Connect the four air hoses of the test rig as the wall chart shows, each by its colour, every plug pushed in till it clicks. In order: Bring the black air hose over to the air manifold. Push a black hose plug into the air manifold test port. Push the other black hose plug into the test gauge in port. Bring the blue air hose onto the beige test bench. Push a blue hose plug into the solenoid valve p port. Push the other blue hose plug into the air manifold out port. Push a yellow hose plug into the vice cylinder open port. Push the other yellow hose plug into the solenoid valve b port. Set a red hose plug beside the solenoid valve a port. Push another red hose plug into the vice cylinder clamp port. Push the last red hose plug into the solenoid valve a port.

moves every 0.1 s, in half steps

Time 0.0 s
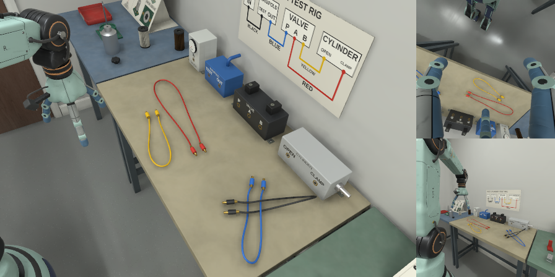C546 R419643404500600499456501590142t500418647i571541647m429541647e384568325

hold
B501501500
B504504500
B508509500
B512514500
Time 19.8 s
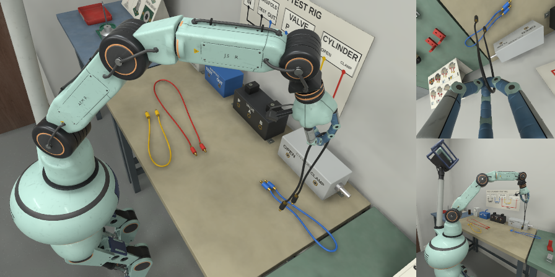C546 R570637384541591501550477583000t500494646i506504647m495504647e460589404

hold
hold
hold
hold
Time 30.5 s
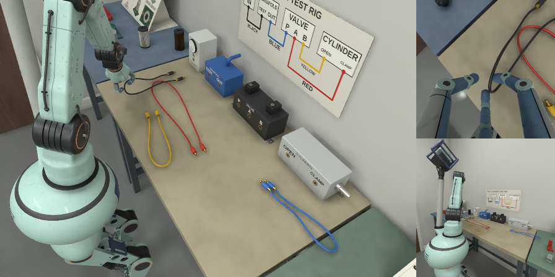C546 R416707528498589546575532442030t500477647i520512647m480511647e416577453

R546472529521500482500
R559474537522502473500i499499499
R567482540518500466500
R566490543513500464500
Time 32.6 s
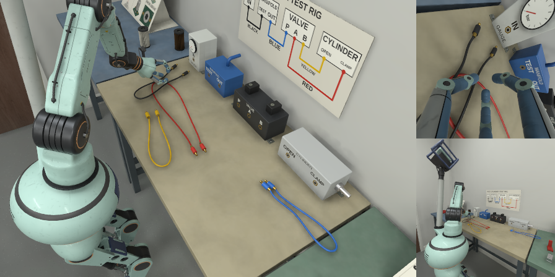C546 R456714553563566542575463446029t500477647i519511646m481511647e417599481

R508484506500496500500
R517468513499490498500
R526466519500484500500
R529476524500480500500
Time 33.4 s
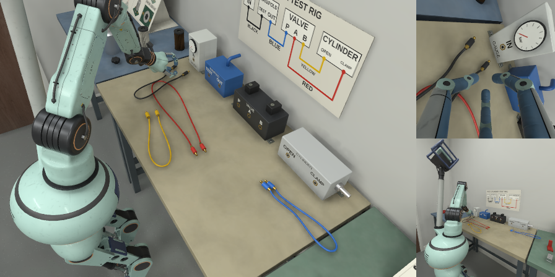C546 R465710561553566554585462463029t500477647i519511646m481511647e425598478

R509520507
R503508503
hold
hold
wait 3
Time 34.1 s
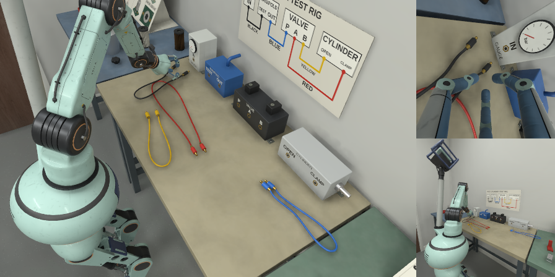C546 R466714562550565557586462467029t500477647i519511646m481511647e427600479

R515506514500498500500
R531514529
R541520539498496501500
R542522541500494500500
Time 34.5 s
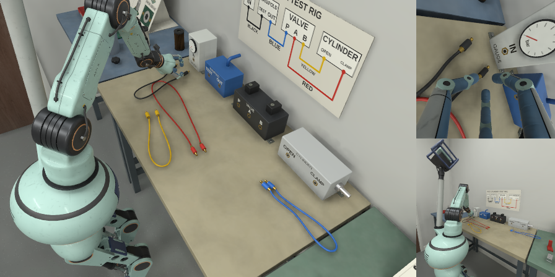C546 R472716568549566557587462469029t500477647i519511646m481511647e430604482

R533526533
R521528524500496500500
R508524512
R503520503
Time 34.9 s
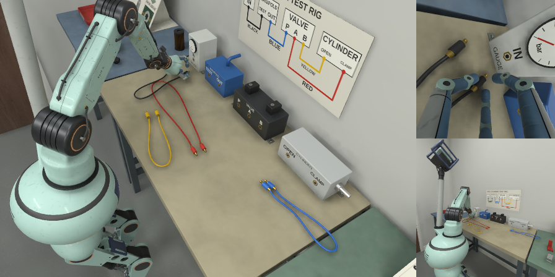C546 R477722573548566558588462471029t500477647i519511646m481511647e433611485

R500518500
R500514500t500504500i497499501m503498500
R500514500t500503499i497498499m504497498
R502514499t500505498i492496497m508494496
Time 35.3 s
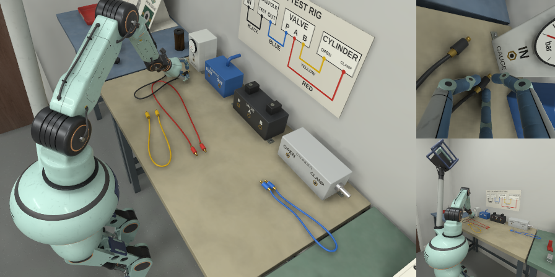C546 R477724573548565559588462471022t500482645i518510647m484511646e434613487

R502512499t500507497i489494494m510493495
R501512497t500505499i491495496
hold
Rt500502500m506493497
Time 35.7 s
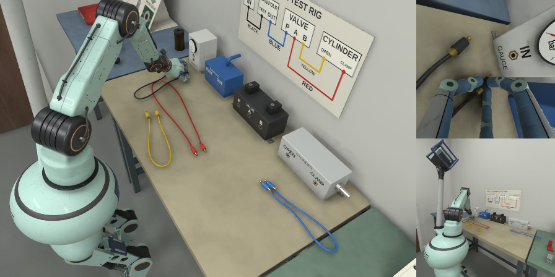C546 R477725573548565559588462471011t500486644i510506643m487510645e434613487

hold
Rm506492496
hold
hold
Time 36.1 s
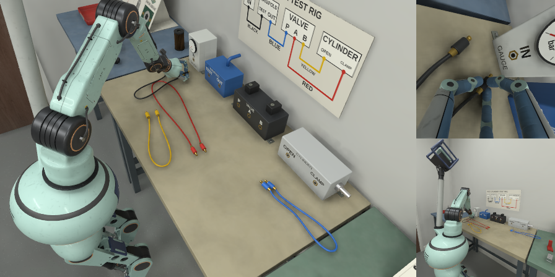C546 R477725573548565559588462471011t500486644i510506643m487510645e434613487

R502506499500500500500
R501500497501500497500
R501492497506500494500
R499486498512500487500t500505498m506491496
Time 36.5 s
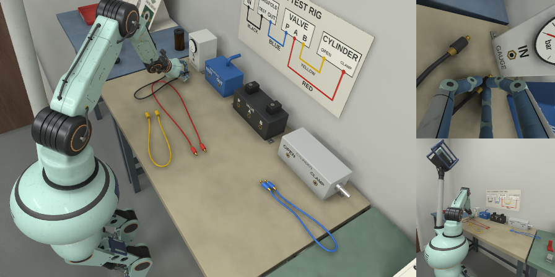C546 R477724573549563561587461470011t500484645i508505642m488509645e434613487

R497478497518502483500t500504499i502502502m502494499
R497474497520502485500t500503499i503503502m501495499
R497470497518500485500t500502499i503502502m500496499
R499466496516500486500m501496499
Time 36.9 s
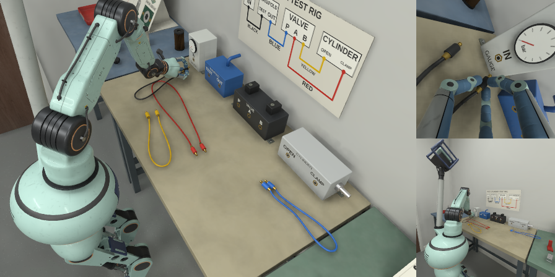C546 R477718572556548568582456464013t500484646i510507644m486508645e432612487

R499474498512500492500t500502499i502500501
R498488501
Ri501500500
R500500500
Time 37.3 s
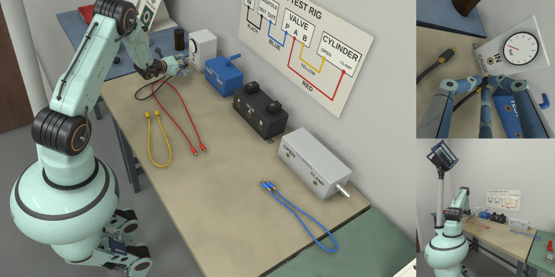C546 R476714572557542570581455461015t500484645i512507644m485508646e432612486

hold
hold
R510492486500508500500
R522484471498516501500t500504499i499500500m503497499
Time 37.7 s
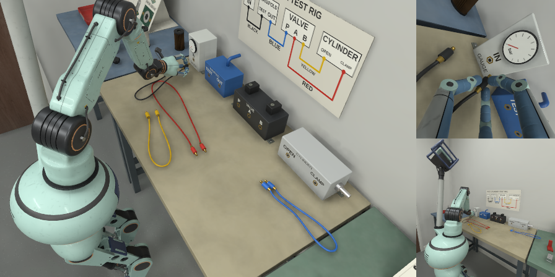C546 R477714571559542569580455459015t500484646i512507644m485508646e432611486

R534486457496522506500
R546496448493524511500m504497498
R553506446493524515500i498499499m505496497
R553514446493522517500i499499500m504496498
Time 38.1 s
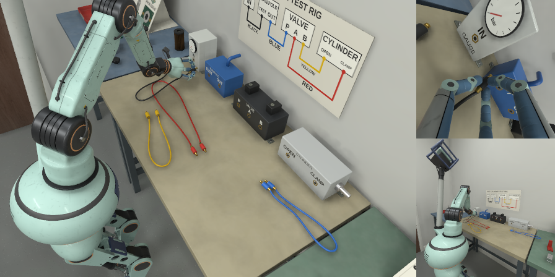C546 R487713560566549556575459448014t500484646i511507644m486509646e434607482

R543516458494516515500t500504498i498499499m505495497
R530514471496510512500t500503498i500500501m503496498
R516508486496504508500
R506504494t500503499
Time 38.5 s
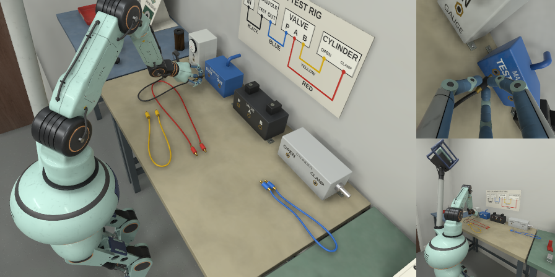C546 R494716553566557549574464444013t500484645i510506644m486509646e438605479

hold
R500500500500502500500i500500499
hold
R500500500
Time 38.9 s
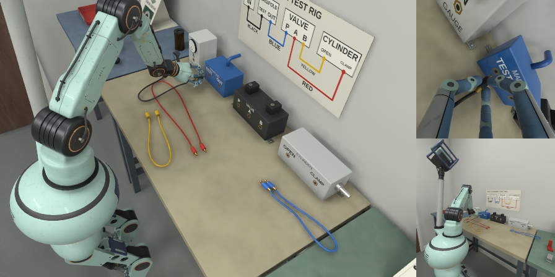C546 R494716553566557549574464443013t500484646i510506644m486509646e438606479

hold
hold
hold
R504496499493498511500
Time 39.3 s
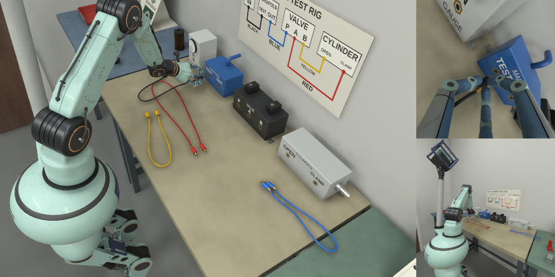C546 R494716553566557549574464443013t500484646i510506644m486509646e438606479

R508492499488498519500
R506492500491498516500t500504498
R503496501
Rm503497499
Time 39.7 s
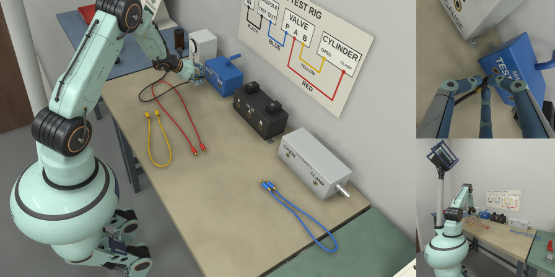C546 R495715553559567545578468446013t500484646i510506644m486509646e438603476

hold
hold
hold
hold
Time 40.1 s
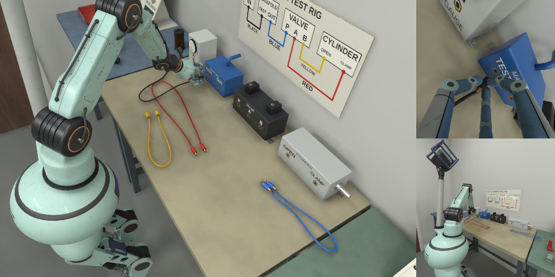C546 R495715553559567545578468446013t500485645i510506644m486509646e438603476

hold
hold
R506498504499500503500
R510496511
R512498511
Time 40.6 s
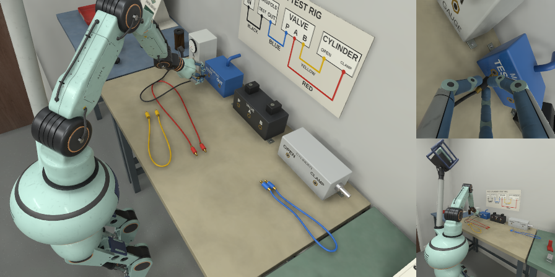C546 R496714554558567545578468446013t500485645i510506644m486509646e439603476

R511500507
R510502505
R509504501
R506506500
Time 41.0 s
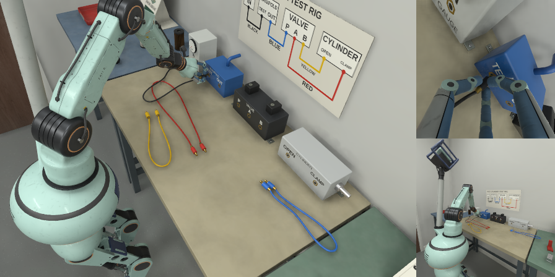C546 R498715555558568545578468446013t500485645i510506644m486509646e440604477

R504504501498502501500
R505500502499502503500
R504496505499500503500t500503499m504496498
R506494504497500503500
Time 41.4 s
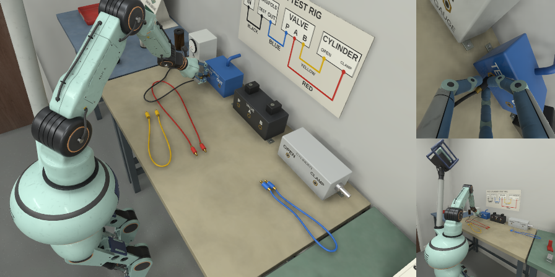C546 R499715555558569544578469446013t500485645i510506644m486509646e440605477

R506496506
R508498506t500504498i499499499m506496497
R508500504t500506498i497498499m508496497
Rt500504498i499499500m506497497
